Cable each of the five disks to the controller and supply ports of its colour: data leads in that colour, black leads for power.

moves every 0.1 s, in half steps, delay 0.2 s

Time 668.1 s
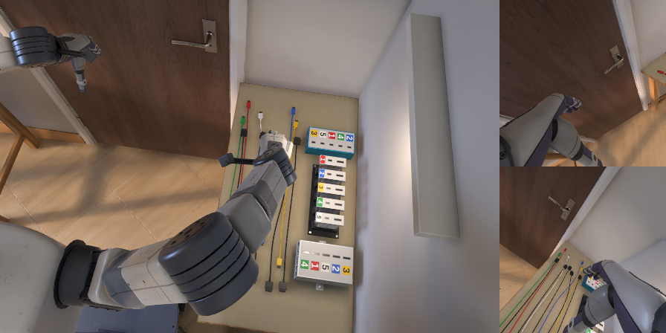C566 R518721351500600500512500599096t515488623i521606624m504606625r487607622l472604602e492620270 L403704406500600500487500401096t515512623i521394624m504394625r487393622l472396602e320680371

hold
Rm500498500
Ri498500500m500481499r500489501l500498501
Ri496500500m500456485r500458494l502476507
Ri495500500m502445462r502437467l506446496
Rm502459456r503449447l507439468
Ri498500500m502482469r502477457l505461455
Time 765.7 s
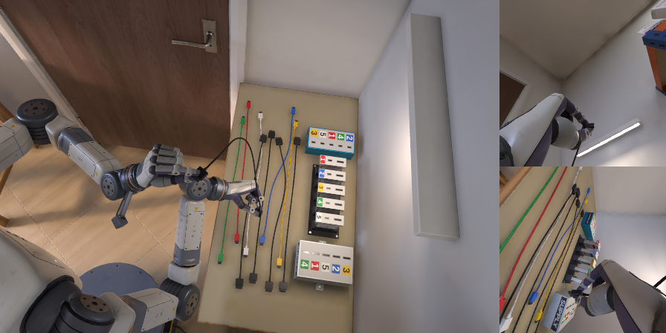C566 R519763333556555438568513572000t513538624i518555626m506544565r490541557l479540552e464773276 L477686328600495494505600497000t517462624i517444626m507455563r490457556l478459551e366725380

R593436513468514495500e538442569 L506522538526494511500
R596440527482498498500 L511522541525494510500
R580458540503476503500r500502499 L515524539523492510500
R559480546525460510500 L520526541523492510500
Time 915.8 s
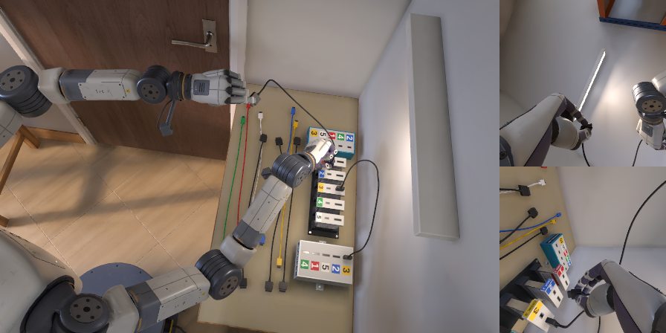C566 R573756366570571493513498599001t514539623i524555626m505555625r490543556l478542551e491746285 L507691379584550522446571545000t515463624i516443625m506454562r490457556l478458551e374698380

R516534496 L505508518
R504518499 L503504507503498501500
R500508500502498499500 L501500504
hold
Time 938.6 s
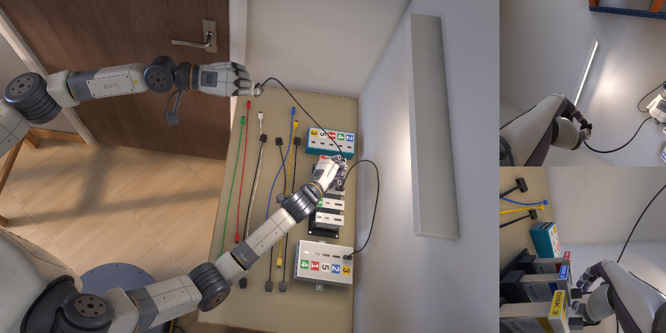C566 R580767364581555518503466594025t516525625i524565625m507565625r490540566l478539560e482760278 L509693385581552526442567547000t516462624i517443625m506454562r490457556l478458551e377699379

hold
Rt498501500
hold
hold
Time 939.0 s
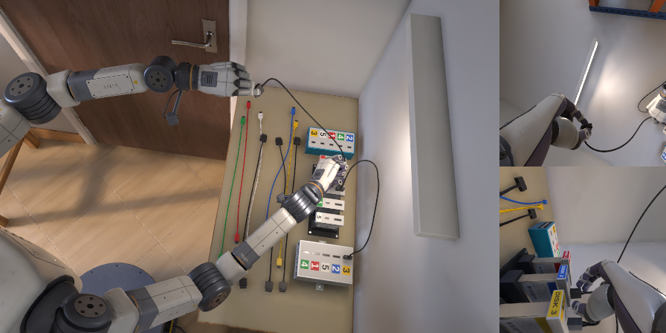C566 R581767364581555518503466594023t514527625i524565625m507565625r490540566l478539560e483759278 L509693385581552526442566547000t516462624i517442625m506454562r490457556l478458551e377699379

Rt499500500
Rt500501500r500500501
R491498499 Lt501489496i501511496
R478494498
R458486497t501501500
R441480493
R429476483r500500499 L500504500504500499500
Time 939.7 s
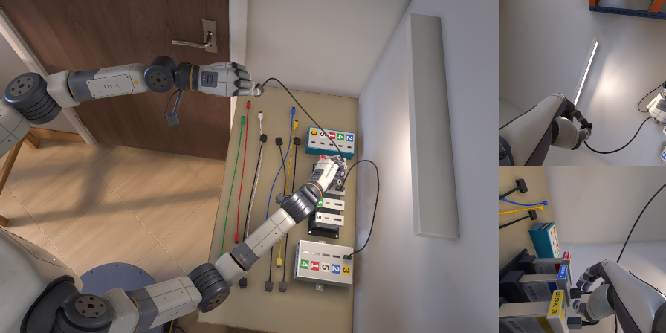C566 R578766364581555518503466594022t514528625i524565625m507565625r490540567l478539560e480762277 L509693385581552526442566547000t516462624i516443625m506454562r490457556l478458551e377699379

R417474470 L499512498509500496500
R415470458499500503500 L496530495519498493500
R415470452496500506500e451536472 L493548492529496487500
R417470464487496511500t500496500i500504500m500504500e467522487 L492566490542494481500
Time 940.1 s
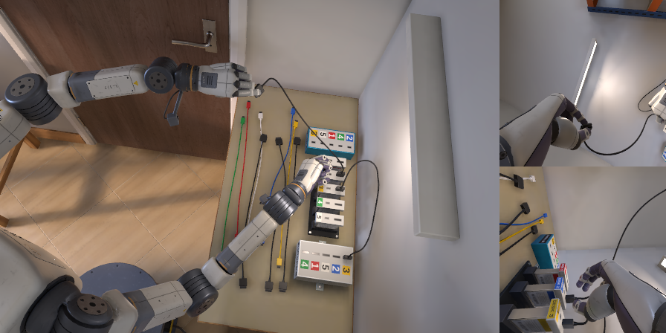C566 R563762360581555518503466594022t515529625i524565625m507565625r490540566l478539560e470771272 L509695385582550528443565550000t516462624i516443625m506454562r490457556l478458551e376701379

R420474486480492521500 L491576488550492479500
R431480505476490527500 L491574488552492480500e490618480
R444484517474490527500 L492566486549492483500e500642457
R455486522475490525500 L493556488544492485500t502487495i502513495e508648432
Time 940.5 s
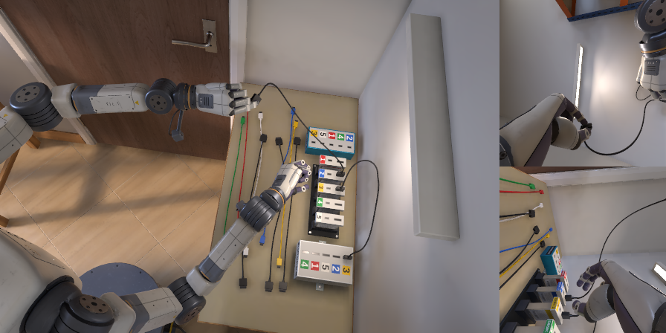C566 R546756354575564515502474597028t514525625i524569625m507569625r490540566l478539560e467773272 L507707384586528543449555566000t516462624i516443625m506454562r490457556l478458551e373719379

R453480518481484522500 L492554490544492487500t502489496i502512496e512632420
R446474515487478522500 L491554488548492486500t502487495i502513495e512614414
R439470509493470520500 L489556487553490486500t501489496i501511496e511598412
R439466502499466515500 L489558487554490485500e508580415
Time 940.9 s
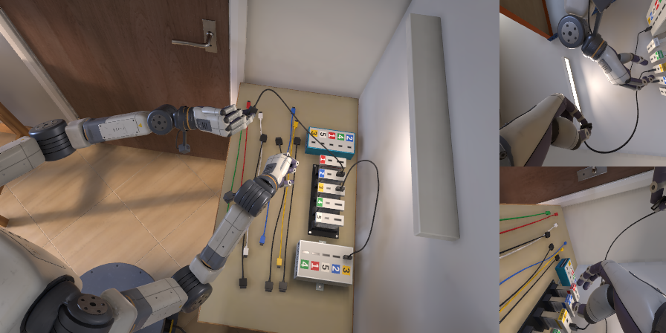C566 R536753357562578511496489599030t514525625i524569625m507569625r490540566l478539560e471768279 L506718382585504553450538578000t516462624i517443625m506454562r490457556l478458551e374745364

R438464496507462512500 L489558487559488486500e506564422
R439462492513458510500 L488556485561488485500e502548435
R441462486516458509500 L488554485563488486500e499536449
R444462483520458507500 L488552485563488486500e497524465
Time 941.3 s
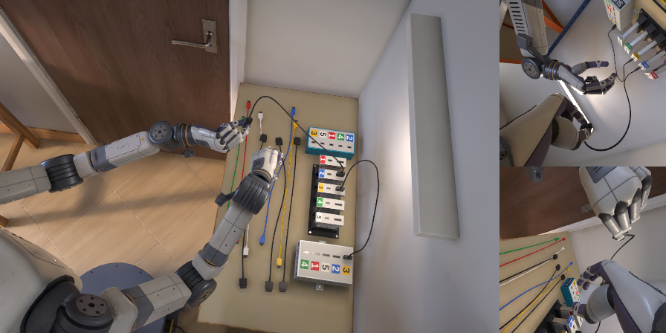C566 R522747359549583525473487596030t514525625i524569625m507569625r490540566l478539560e473766280 L503728379580474554447513584000t516462624i516443625m506454562r490457556l478458551e375759349

R447464484521458505500 L488550485561486487500e493518477
R447466486521458505500 L485546484562486489500e492512486
R448468488521458505500 L485544484562486489500e492508495
R448472492522460507500 L485542484562486489500e491504504
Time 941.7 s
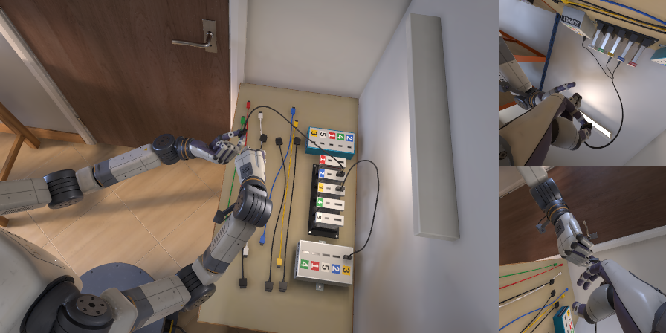C566 R510739356536580549448474581030t514525625i524569625m507569625r490540566l478539560e472767279 L500737376571445544440484578000t516462624i516443625m506454562r490457556l478458551e374763343

R451480500522462507500 L486540486558486490500e490504508
R459492511519466505500 L487532488551488493500e489502511
R469504521514472503500 L489524489543490494500e490500513
R482514524507482502500 L493518492533492496500e492498512
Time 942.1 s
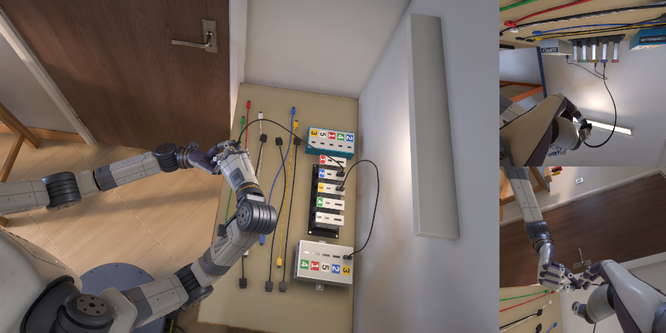C566 R499734356517572568429461559030t514525625i524569625m507569625r490540566l478539560e470768280 L497745372563426524431461561000t516462624i516443625m506454562r490457556l478458551e372764344

R492518523503492501500 L493512494522494496500e495498508
R497512514
hold
R500500500
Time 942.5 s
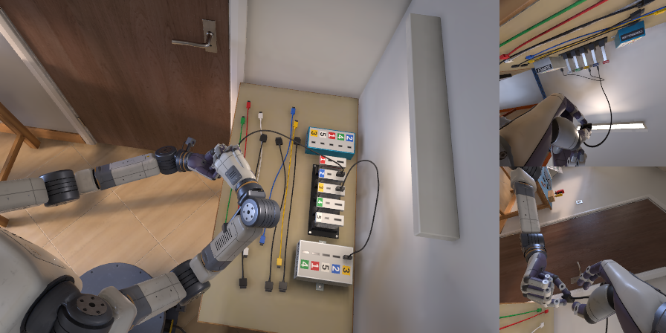C566 R496736361508568572424458549030t514525625i524569625m507569625r490540566l478539560e468769282 L495748370559420511427452548000t515462624i516443625m506454562r490457556l478458551e371764346

L500500500501500502500
hold
hold
hold
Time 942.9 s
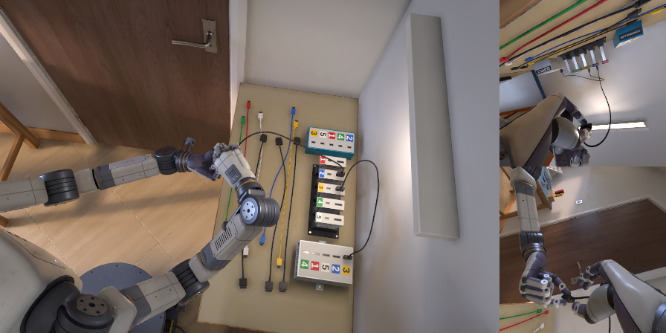C566 R496736361508568572424457549030t514525625i524569625m507569625r490540566l478539560e468769282 L495748370560421511427451548000t515462624i516443625m506454562r490457556l478458551e371764346

R503508507499498503500
R505518518
R506526526498498505500e505498496
R504526526t501506500i500495500m500495500e514498486
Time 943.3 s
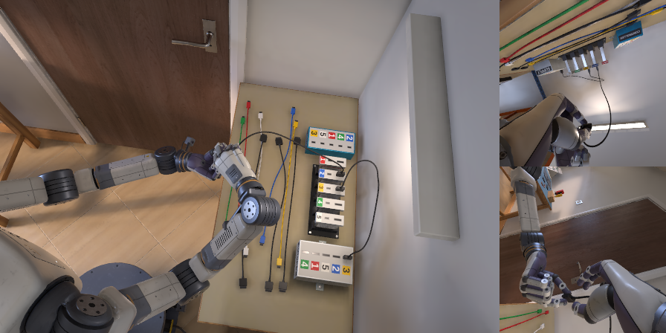C566 R496738363507569572424457549030t514525625i524569625m507569625r490540566l478539560e468768282 L495748370560421511427451548000t515462624i516443625m506454562r490457556l478458551e371764346

R504522522499498503500e512498487
R502518516i500495500m500495500
Rt500505499m500499500
Rt501512496i499494498m499495498r500500498l501500498
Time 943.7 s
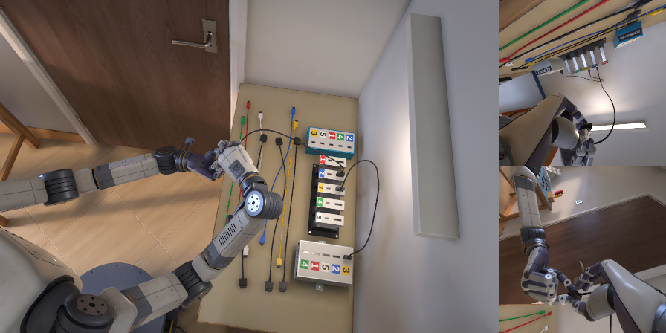C566 R497742367505570572424456548020t515530625i524565626m507565625r490540566l478539560e470768281 L495748370560421511427451548000t515462624i516443625m506454562r490457556l478458551e371764346

R500500500t500499500i500499500m500499500r500500501l501500500
Rt500499501i500496501m500496501r500500501
Rt499495501i500498501r500500501l500500501
Ri500495500m500496500
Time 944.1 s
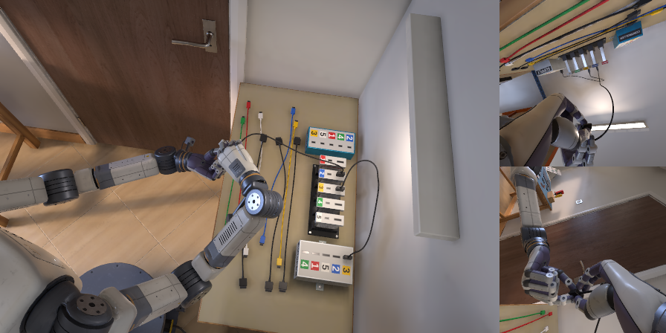C566 R497743368505570572424456548014t515533624i524561625m506562625r490540566l479539559e470768281 L495748370560421511427451548000t516462624i516443625m506454562r490457556l478458551e371764346

Rt500498500i500493499m500494500
Ri500493499
Ri500493499m500495500 Lt501487496i503515495
Ri500493499m500494499 Lt501485494i503517493
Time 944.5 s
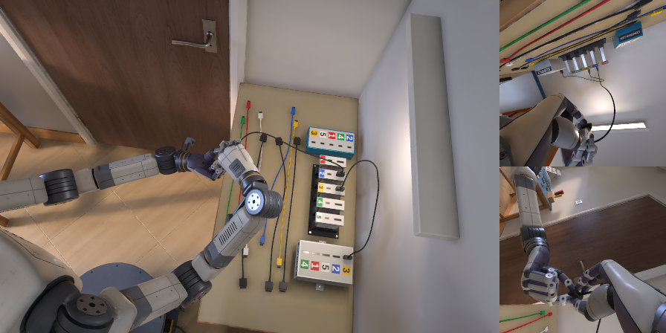C566 R497742368505570572424456548011t515530624i524556626m506556626r490540566l479539560e470768281 L495748370560421511427451548000t516461624i516442625m506454562r490457556l478458551e371764346

Rm500499499 Lt501483493i504520491
Rt500508498i498496498m500496498r500500499l500500499 Lt502481492i504523490
Rt501518495i497493497m499492496r500500497l500500497 L500498500t502478490i502525488
Rt503527490i497490495m499487493 Lt503477490i499525488
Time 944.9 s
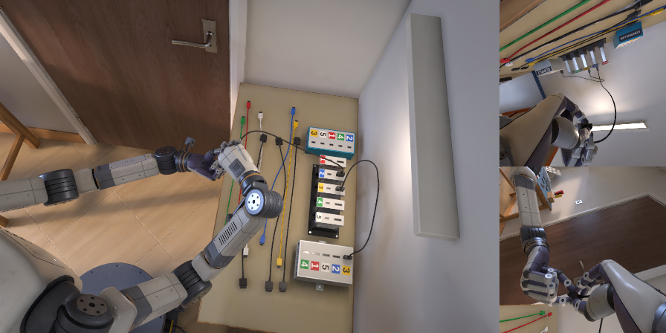C566 R497743368505570572424456548007t514530624i524550625m507554625r490540566l479539559e470768281 L495748370560421511427451548000t515460623i522443625m506454562r490457556l478458551e371764346

Rt503527490i497488495m498487493r500500497 Lt505477490
Rm498487493r500500497l501501498
Rm498486493l501501498
Rt503526490i496487495r500500497l501501498
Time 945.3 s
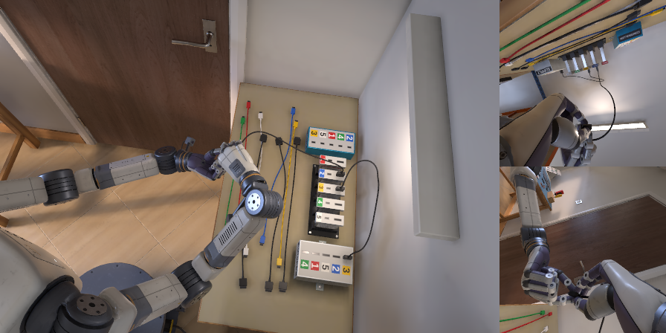C566 R497743367505570572424456548004t515534624i524551625m505553625r490540562l479540556e470768281 L495748370560421511427451548000t515461624i517443625m506454562r490457556l478458551e371764346

Rt503527489i496486494m497486493r500500497l500500498
hold
Rt503528489m497485493r500501497l500500498
hold
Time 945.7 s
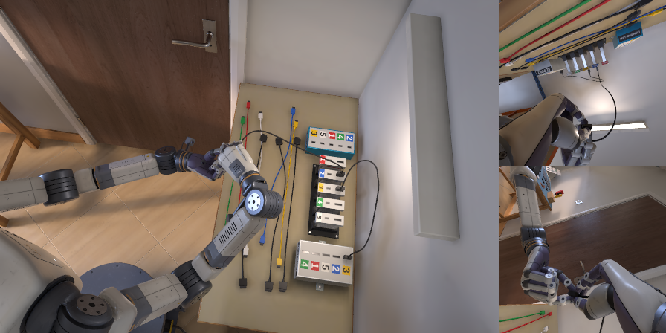C566 R497742367505570572424456548003t515533624i524551625m507553626r490540559l479540554e470768281 L495748370560421511427451548000t515461624i517443625m506454562r490457556l478458551e371764346

Lt505476489
Rm501485492r499501499l500501499
Ri496486494
Rt503522492i497492496m501490493r500500501l500500501
